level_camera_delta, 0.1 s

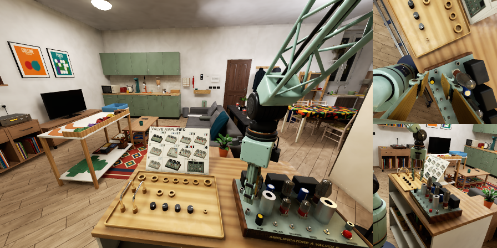R 249 424 391, 3 100 -1, 62 -2 78, 45. Base. Head -17 20. Camera 1485, 0 34 94, 100 0 0

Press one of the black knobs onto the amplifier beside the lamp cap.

R450507512500482504500 B500500500
